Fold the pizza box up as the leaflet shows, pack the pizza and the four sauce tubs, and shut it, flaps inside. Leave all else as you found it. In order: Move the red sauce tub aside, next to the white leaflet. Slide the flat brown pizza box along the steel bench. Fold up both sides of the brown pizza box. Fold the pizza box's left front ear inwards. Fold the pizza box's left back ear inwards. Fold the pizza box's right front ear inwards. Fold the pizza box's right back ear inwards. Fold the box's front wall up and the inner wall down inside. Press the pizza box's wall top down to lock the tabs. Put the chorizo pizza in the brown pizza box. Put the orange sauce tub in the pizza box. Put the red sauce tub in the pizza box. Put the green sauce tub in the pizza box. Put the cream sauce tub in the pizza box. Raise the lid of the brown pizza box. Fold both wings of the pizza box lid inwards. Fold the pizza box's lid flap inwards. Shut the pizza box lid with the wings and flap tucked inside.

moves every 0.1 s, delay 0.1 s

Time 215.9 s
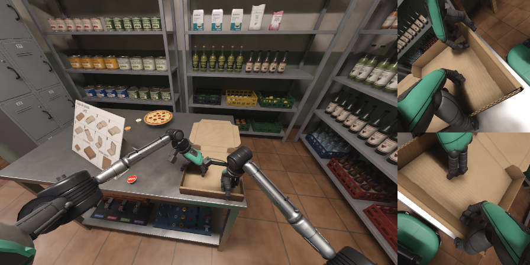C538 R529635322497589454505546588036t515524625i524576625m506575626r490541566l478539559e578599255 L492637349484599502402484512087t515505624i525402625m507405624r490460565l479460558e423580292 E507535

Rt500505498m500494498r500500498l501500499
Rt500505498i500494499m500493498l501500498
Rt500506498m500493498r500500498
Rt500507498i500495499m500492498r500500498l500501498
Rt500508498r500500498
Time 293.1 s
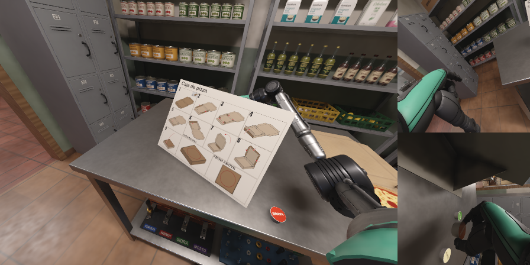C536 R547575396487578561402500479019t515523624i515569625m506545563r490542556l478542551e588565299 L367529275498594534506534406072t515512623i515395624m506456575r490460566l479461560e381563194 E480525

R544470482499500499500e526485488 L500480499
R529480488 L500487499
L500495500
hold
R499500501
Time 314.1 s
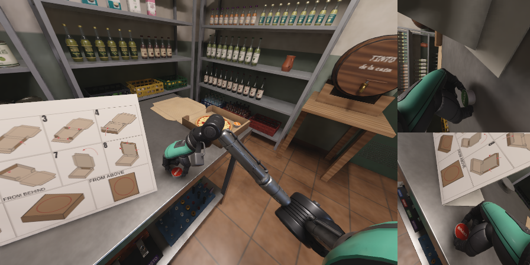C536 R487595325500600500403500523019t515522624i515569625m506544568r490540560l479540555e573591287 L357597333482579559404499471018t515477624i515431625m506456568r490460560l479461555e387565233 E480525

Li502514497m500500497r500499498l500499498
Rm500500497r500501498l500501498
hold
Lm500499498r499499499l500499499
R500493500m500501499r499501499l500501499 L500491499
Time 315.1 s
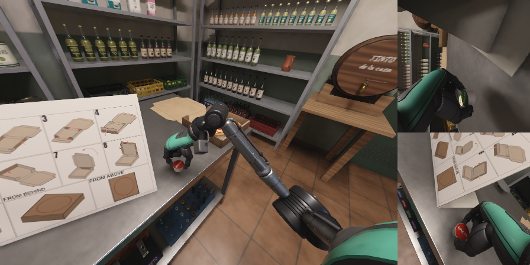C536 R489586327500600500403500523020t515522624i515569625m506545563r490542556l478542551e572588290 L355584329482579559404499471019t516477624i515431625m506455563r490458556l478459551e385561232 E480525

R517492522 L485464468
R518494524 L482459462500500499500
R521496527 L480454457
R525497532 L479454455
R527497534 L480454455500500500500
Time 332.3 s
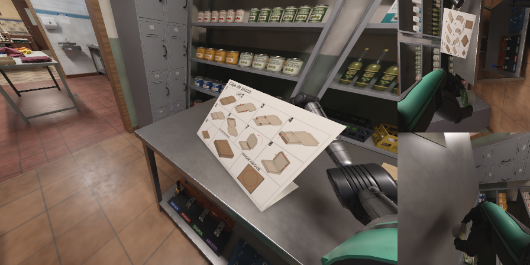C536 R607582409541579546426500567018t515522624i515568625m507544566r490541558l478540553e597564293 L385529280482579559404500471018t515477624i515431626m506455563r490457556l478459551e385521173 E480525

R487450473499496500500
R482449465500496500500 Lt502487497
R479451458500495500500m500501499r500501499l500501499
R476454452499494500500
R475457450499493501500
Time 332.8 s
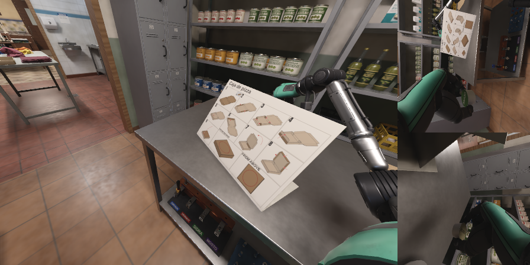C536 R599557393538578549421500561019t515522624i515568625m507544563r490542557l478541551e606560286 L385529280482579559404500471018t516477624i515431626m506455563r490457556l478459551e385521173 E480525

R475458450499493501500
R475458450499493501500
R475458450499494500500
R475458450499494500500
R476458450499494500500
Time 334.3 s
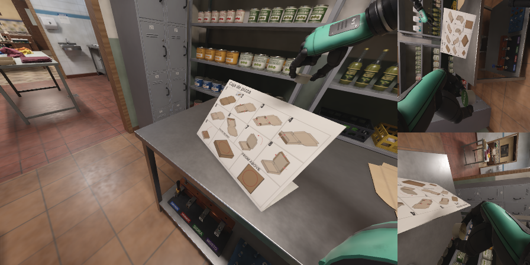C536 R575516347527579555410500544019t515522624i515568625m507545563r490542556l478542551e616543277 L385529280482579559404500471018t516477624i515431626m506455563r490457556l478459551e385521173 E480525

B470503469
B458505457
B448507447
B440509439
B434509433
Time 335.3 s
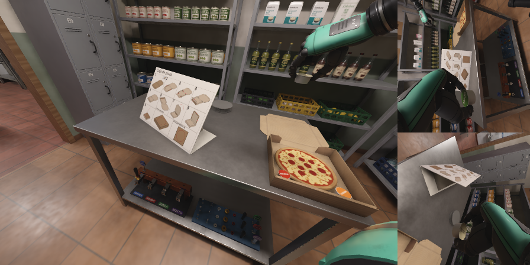C536 R575516347526579555410499544019t515522624i515568625m507545563r490542556l478542551e613544283 L385529280482579559404500471018t516477624i515431626m506455563r490457556l478459551e384521173 E480525

B450507448
B461505459
B472503471
B485501485
B497497492
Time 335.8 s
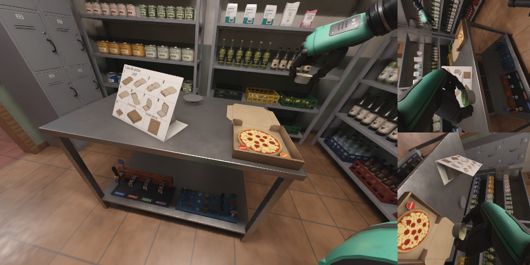C536 R575516347526579556410499544019t515522624i515568625m507545563r490542556l478542551e615544279 L385529280482579559404500471018t516477624i515431626m506455563r490457556l478459551e384521174 E480525

B508490488
B515479474
B521469460
B526459449
B530451440
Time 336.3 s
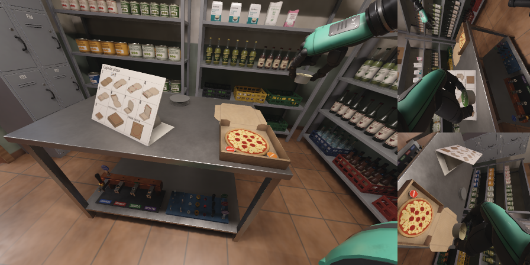C536 R575515347527579555410500544019t515522624i515568625m507545563r490542556l478542551e615544277 L385530280482579559404500471018t516477624i515431626m506455563r490457556l478459551e385521169 E480525

B533444432
B535441427
B537440425
B536441426
Lt500488497 B535443430
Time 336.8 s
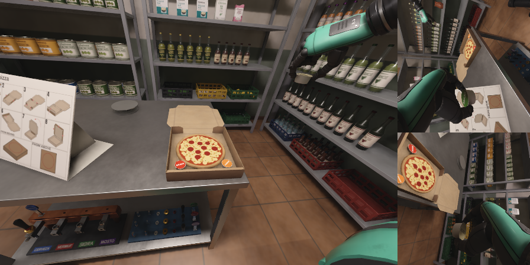C536 R575516347527579555410500544019t515522624i515568625m507545563r490542556l478542551e613544276 L385530280482579559404500471018t516477624i515431626m506455563r490457556l478459551e384521166 E480525

B531449437
B527456446
B522466456
B516475468
B509487482
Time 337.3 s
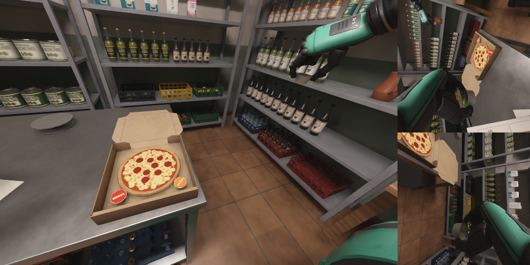C536 R575516347526579555410499544019t515522624i515568625m507545563r490542556l478542551e614544276 L385529280482579558404499471019t515477624i515431626m506455563r490457556l478459551e383521169 E480525

hold
hold
hold
hold
hold
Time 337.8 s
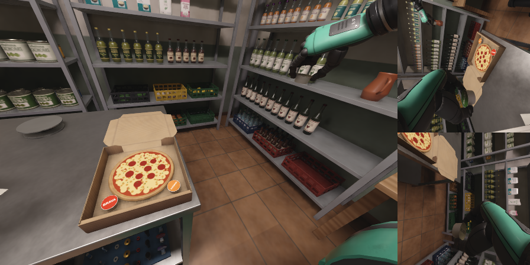C536 R575515347527579556410500544019t515522624i515568625m507545563r490542556l478542551e617544277 L385530280482579559404500471019t515477624i515431625m506455563r490457556l478459551e385521173 E480525

hold
hold
hold
R478513501 L509511512500495500500
R457528503 L518522526500490500500
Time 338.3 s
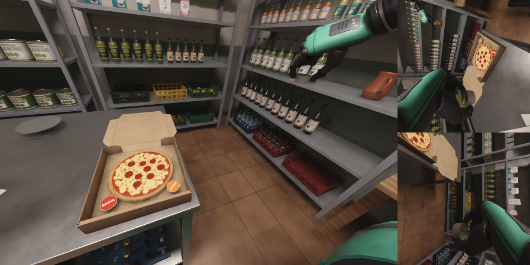C536 R574516347527579555410500544019t515522624i515568625m507545563r490542556l478542551e617544277 L385530280482579559404500471019t515477624i515431625m506455563r490457556l478459551e385521173 E480525

R444538505 L524529535500487500500
R443537505 L524528535500486500500e495497513
R443536503 L524528534501486500500e495494516
R443536503 L523528533501486500500e497485519
R443536503 L522528534501486500500e502470522
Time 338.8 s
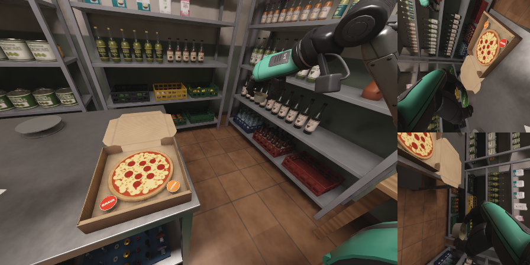C536 R547533349527579555410500544019t515522624i515568625m507545563r490542556l478542551e613547282 L396543296469579553413499450019t515477624i515431625m506455563r490457556l478459551e383520178 E480525

R443536504 L523527534501486500500e510452527
R444535504 L524527535501487500500e520438537
R446534504 L524526534502488500500e533431546
R453530503 L522524530502489500500e538440549
R461526502 L519520524501491500500e538454546
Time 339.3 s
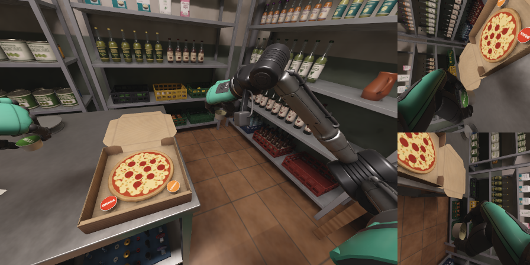C536 R519551352527579555410501544019t515522624i515568625m507545563r490542556l478542551e597557296 L407558312458579544427499432019t515477624i515431625m506455563r490457556l478459551e390495194 E480525

R466521502 L517518521501493500500e526474540
R460524502 L518521523501492500500e498505539
R451531503 L520525529501489500500e476532543
R444535504 L519526535501486499500e473543548
R443536504 L520527536501486499500e484542553
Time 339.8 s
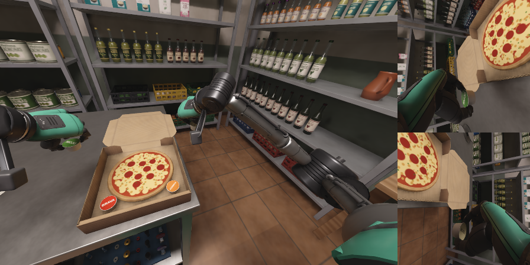C536 R498565353527579555410501544019t515522624i515568625m507545563r490542556l478542551e581565303 L417569324451579537439499421019t515477624i515431625m506455563r490457556l478459551e396489216 E480525

R445535504 L522527535501486500500e494539554
R446534504501500501500 L523526533502487501500e502538553
R460525502 L517520524501490500500e504529538
R480513501 L508510511
L502501502501499500500
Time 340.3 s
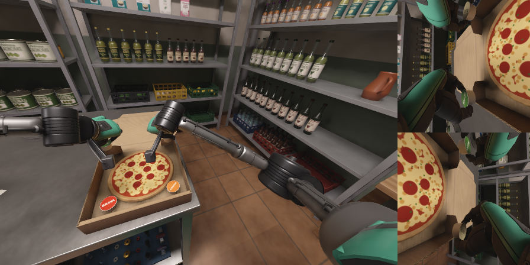C536 R474580355527579555410501544019t515522624i515568625m507545563r490542556l478542551e561571305 L426581338445579526456499410019t515477624i515431625m506455563r490457556l478459551e394506241 E480525

hold
hold
hold
hold
L498500500
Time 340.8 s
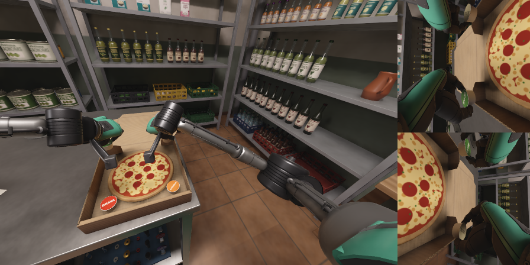C536 R473581355527579555410500544019t515522624i515568625m507545563r490542556l478542551e560572305 L427581339445579527456500410019t515477624i515431625m506455563r490457556l478459551e394508242 E480525

R501499500 Lt502487498
hold
hold
hold
R500509500 L501510500e497511504
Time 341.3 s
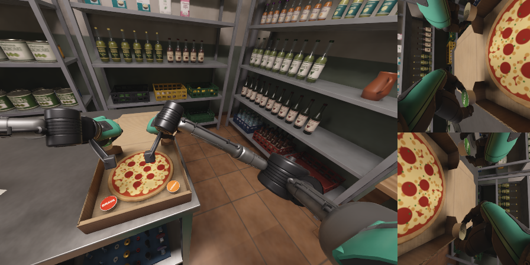C536 R473580356527579555410500544019t515522624i515568625m507545563r490542556l478542551e560572305 L426581339445579527456500410019t516477624i515431626m506455563r490457556l478459551e394508242 E480525

R500519499t500513497r500501499 L502521501e494522507
R500526499 L502529501
R500524500 L502528502
R500518500 L502521501
R500515499 L501516500
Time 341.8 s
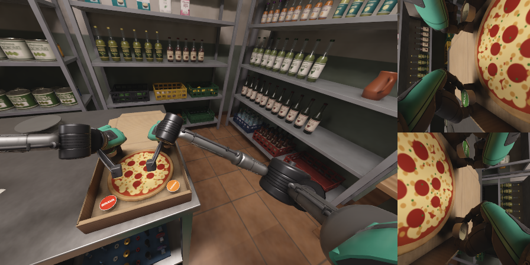C536 R473589355527579555410500544019t514523624i515569625m507545563r490543556l478542551e562575303 L427592339445579527456500410019t516477624i515431626m506455563r490457556l478459551e393514245 E480525

R500512499 L500512499
R500511500 L500511499
R500508500 L500507500
Lt500487497
hold
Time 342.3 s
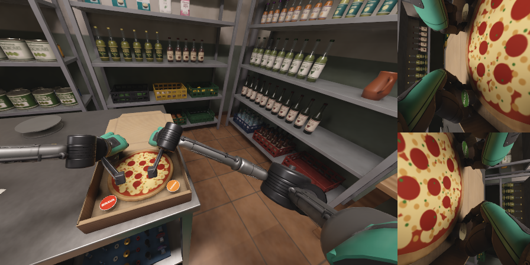C536 R473595355527579555410500544019t514523624i515569625m507545563r490543556l478542551e563577301 L427597339445579527456500410019t516477624i515431626m506455563r490457556l478459551e393518247 E480525

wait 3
L501499500
R500499499
hold
L500499499
R500499500
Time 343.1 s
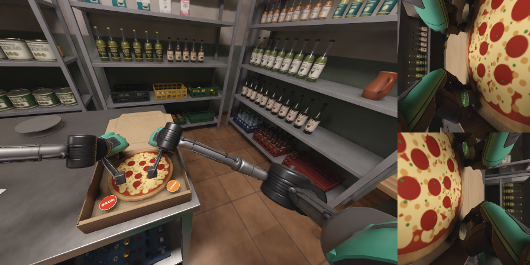C536 R473595355527579555410500544019t514523624i515569625m507545563r490543556l478542551e563577301 L428597339445579527456500410018t516477624i515431626m506455563r490457556l478459551e393518247 E480525

hold
Rt501507499i501494499 Lt500494499i501507498
Rt501500500i500499500 Lt501500500i500501500
Rt500499500i500501500 Lt500501500i500499500
Rt500498500i500501500 Lt500501500i500499500
Rt499498500i500502500 Lt499502500i500498500
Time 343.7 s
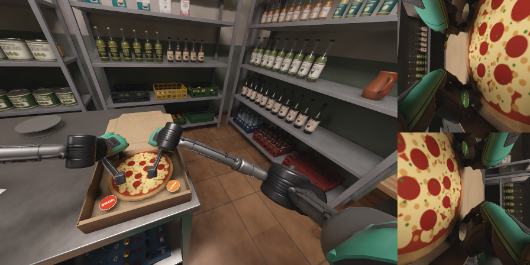C536 R473595355527579555410500544022t515521624i515570625m507545563r490543556l478542551e563577301 L428597339445579527456500410021t516478624i515429626m506455563r490457556l478459551e393518247 E480525

Rt500498500i500502500 Lt499503500i500498500
Rt500497500i500503500 Lt499506500i500495500m500501504r500501504l500501502
Rt500498500i500503500m500499502r500499502l500499501 Lt499507500m500501506r500501503l500502505
Rt500499500m500499504r500498502l501498502 Lt499507500m500500507r500502506l500501504
Rr500499502 Lt498507500m500500506r500501504
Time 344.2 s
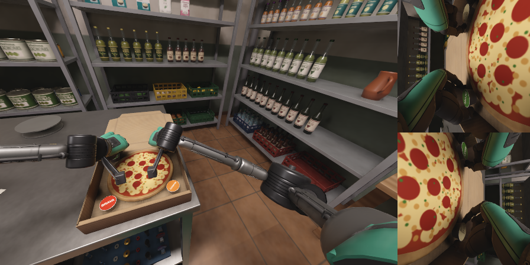C536 R473595355527579555410500544025t515519624i515574626m507544564r490542557l478541551e563577301 L428597339445579527456500410025t516481624i515424626m506456567r490458559l478460555e393518247 E480525

R501497500r500500502 L500496499m500500505l501500502
R501492500l500500501 L500489499t498506500i500501500r500500502
R501488500t499498500l500501501 L499480500t498506500m500500502r500500502l500500502
R500486500t498497500 L499472499t497505500r500500502l500500502
R500482499 L496466495501500499500r500500502
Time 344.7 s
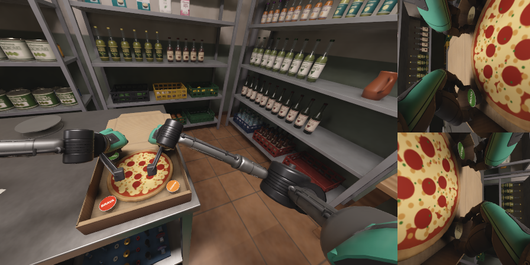C536 R473592355527579555410500544024t516520624i515575625m507544567r490542559l478540553e562576302 L428592339445579527456500410028t517484624i515424626m506456574r490459564l478460558e393516246 E480525

R500475499 L490463488502501497500r500500502
R496471496499498500500t497497500 L483465480503503495500t499499501l501501501
R491472491498496500500t498497500 L478470474504504493500t501496500e474503450
R485476486497494501500t500500501i500501500m500500503r500500502l500500502 L473473469506504492500t501495500e472514441
R481481482496493501500t501501500m500500505r499500503l500500503 L468472464507504490500
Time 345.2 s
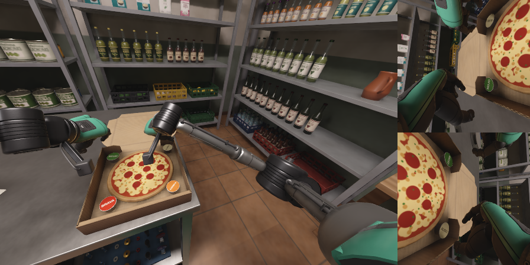C536 R471580353525580555409500541028t513516624i515575626m507544567r490542559l478541554e559573305 L421576331452581533453508412029t514485624i515424626m506456574r490459566l479461560e386512231 E480525

R478485478495491501500m500500506r499501503 L465471459507504489500
R474484475494490502500t501501500r500500502 L463469457507505488500
R478486478495491502500r500500502l500500502 L471476466506504490500
R488493488497495501500m500500501 L485487482
Rr500500502 L496497496501501499500
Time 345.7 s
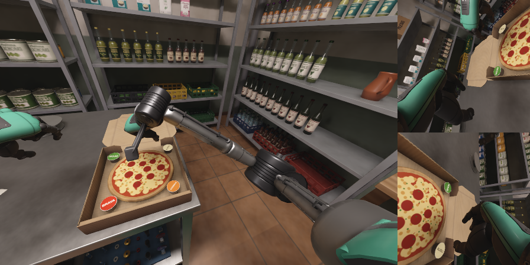C536 R460573343515585551404501527026t515518624i515576626m507543573r490542563l478541557e551570307 L406562314469583546450528418027t515483624i515424626m506456574r490459566l479461560e377528195 E480525

R501501502r500499501l501499501
Rr500499501
Rr500499501
Rl500499501 L498499499
Rr500499501 L495501498500499499500
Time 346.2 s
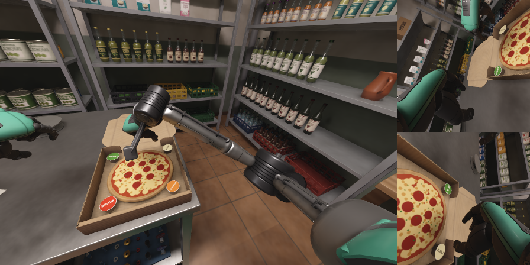C536 R459573343515585551404501526026t515518624i515576626m507543574r490541565l479540559e551570306 L405562314470583547450528418027t515483624i515424626m506456574r490459566l479461560e377530193 E480525

L490502497501498498500
L485504495501498497500
L482506494502498496500
L482508494503499494500
L485510496504499493500e503522487
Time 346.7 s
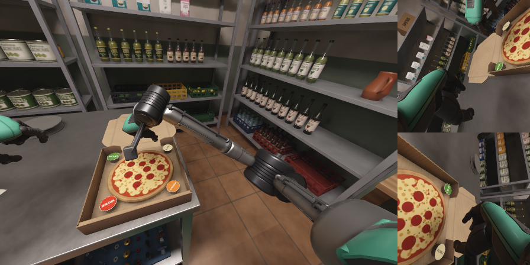C536 R459573343514585551404501526026t515518624i515576626m507543574r490540566l478539560e551570306 L399564312472583548454532417027t515483624i515424626m506456574r490459566l479461560e377534189 E480525

Re501498501 L491512498505500492500e503528490
L498513502506502491500e504534495
L507511508508504490500e504537500
L517517512508506489500e504540507
L522513515508507490500e504536511
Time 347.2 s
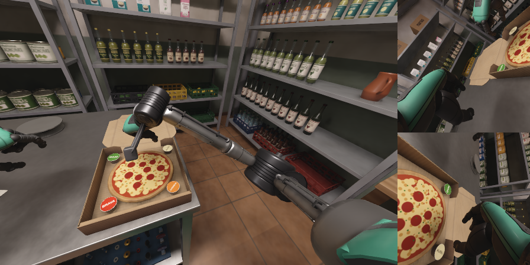C536 R459573343514585551404501526026t515518624i515576626m507543574r490540566l478539560e551569307 L397570313486582556458546422027t515483624i515424626m506456574r490459566l479461560e378548185 E480525

L526507517507508492500
L528505516506508494500
L526501514506507495500e503519515
L522501510505505496500e502513512
L516500507503504497500e501507509
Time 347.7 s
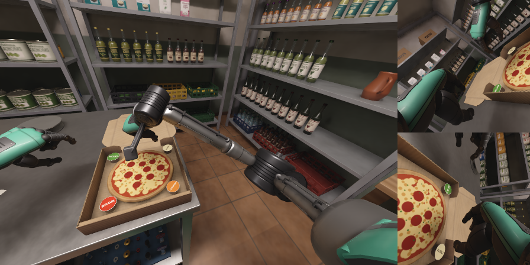C536 R459573343515585551404501526026t515518624i515576626m507543574r490540566l478539560e551569306 L410572321503576565455559433027t515483624i515424626m506456574r490459566l479461560e380562192 E480525

L509500504
L503498502501501500500
hold
hold
hold
R486504486496494501500t500505500i500495500 L489505521502501496500t501502500i500498500
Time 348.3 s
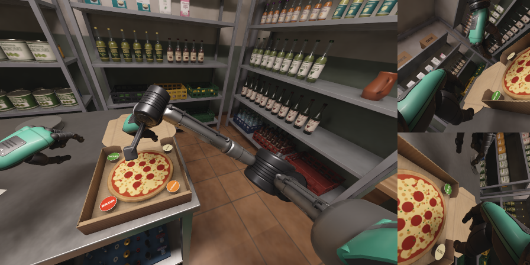C536 R459573343515585551404501526026t515518624i515576626m507543574r490540566l478539560e551569307 L413572322505574567454561436027t515483624i515424626m506456574r490459566l479461560e381564195 E480525

R471508471493488502500t501510499i501490499r500500499l501500499 L479511543505503493500
R460511462491484503500t500502500i500498500r500501500l501500500 L473515557507504491500t500501500
R460512463491484503500t501506499i501493499r500501500 L473515557507504491500
R461511463491484503500t500498500i500502500r500500501 L474514556507504491500
R463510463491484503500 L476513555507504491500
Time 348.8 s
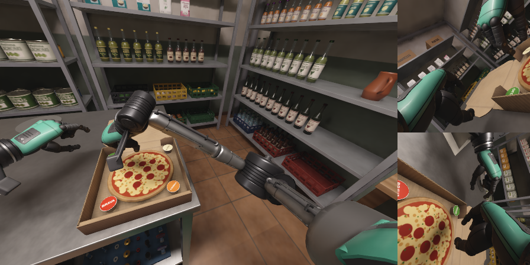C536 R446577330503590543400500508017t515524624i516569625m507543574r490541566l479539559e543572304 L404577342516568572459571442030t515484624i515423626m506456574r490459566l479461560e389580213 E480525

R466509466492485503500 L478512551506503492500
R469509470493487502500i499501500 L479511546505502493500
R475507476494490502500 L483509536505501494500
R486503486 L492505520
L497501506501500499500
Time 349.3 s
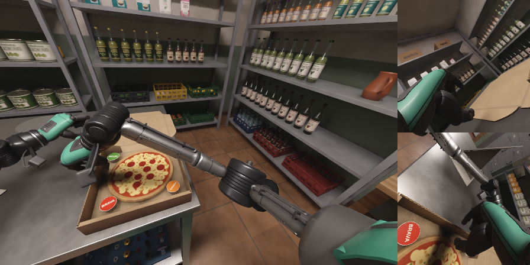C536 R428582313491595531401496484019t515523624i515571625m507543574r490540566l479539560e532574300 L393583366529557577467581452029t515484624i515423626m506456574r490459566l479461560e404579244 E480525

L499499500
hold
hold
hold
hold
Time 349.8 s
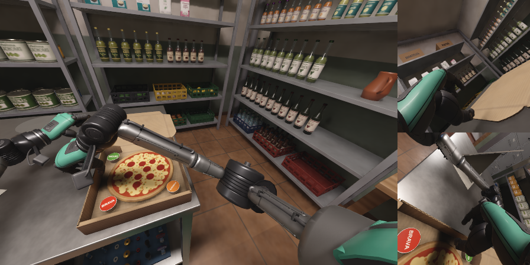C536 R427582312490595529402495483019t515523624i515571625m507543574r490540566l479539560e531574300 L393583368530556577468582453029t515484624i515423626m506456574r490459566l479461560e405578247 E480525

R500509499500499500500t500504500i500497500 L502508500
R499518499i500496500 L503517501
R499524499t500504500 L504523501
R499522499t500503500i500496500 L503521501
R500514499t500503500i500496500 L503514500
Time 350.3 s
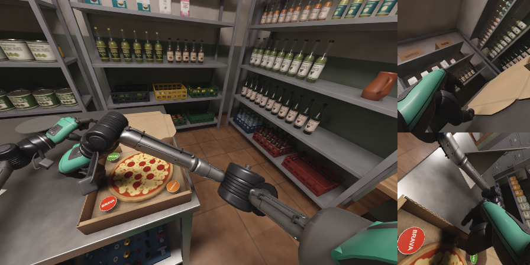C536 R427588312490595529402495482014t515526624i515568625m507543574r490540566l479539560e532576299 L393588368530556577468582453029t515484624i515423626m506456574r490459566l479461560e406579248 E480525

Rt500503500i500496500
Rt499503500i500496500
Rt500503500i501496500
Rt500503500i501496500
Rt500503500i500496500
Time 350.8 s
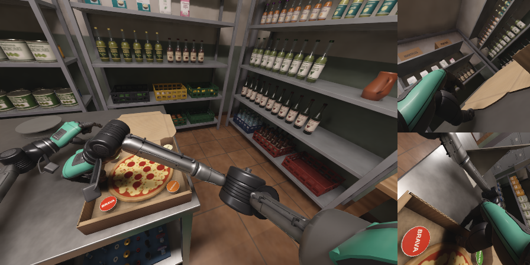C536 R427592312490595529402495482007t515531624i515562625m507543574r490540566l479539560e533578298 L394592368530556577468582453029t515484624i515423626m506456574r490459566l479461560e407580248 E480525

Rt500503500i500496500
Rt500503500i500496500
Rt500503500i501496500
R500500500t500503500i501496500
Rt500503500i501495500
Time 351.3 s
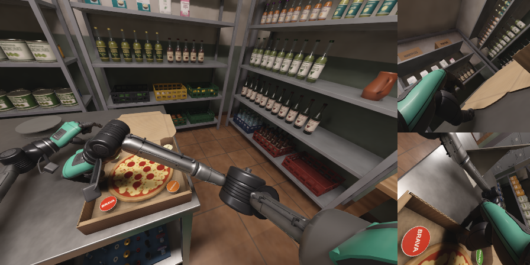C536 R427592312490595529402495482000t515535624i516556625m507543574r490540566l479539560e533578298 L394592368530556577468582453029t515484624i515423626m506456574r490459566l479461560e407580248 E480525

Rt500504500i499500500
hold
R502497500500500501500t500504500i500501499
R503491501499500503500t501506498i502489497r500500499
R503486501498500505500t502520491i505473489m500500498r500500497l500500498
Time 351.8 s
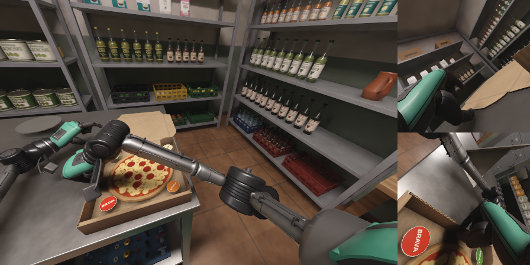C536 R427591312489595529402494482000t515539624i516556626m507543574r490540566l479539560e533578298 L394592368530556577468582452029t515484624i515423626m506456574r490459566l479461560e407580248 E480525

R503484502498500506500t504532482i508461477m500500497
R504484501498500506500t505537478i508461474m500500497r500500497l501500497
R504483501498501506500t506538478m500500497r500500497
R503486501498501505500m500500497r500500497l501501497 L504500502
Rm500500497r500500497 L510500504
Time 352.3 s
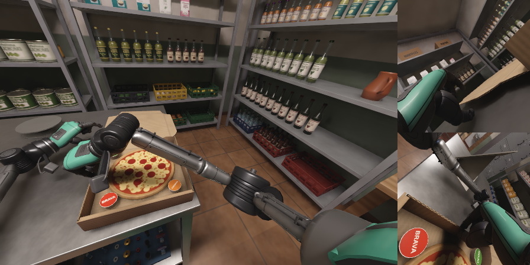C536 R428585313481594526403485483000t515540624i517551625m507544570r490540562l479539557e536579299 L394592368530556577468582453029t515484624i515423626m506456574r490459566l479461560e407580248 E480525

Rm500500497r500500497l500500498 L516500506
Rm500500497r500501497l500500498 L518500506
L518499507
Ri508463475m500500497r500501498l500501498 L517499507
R500502499501500499500 L514499505501500501500
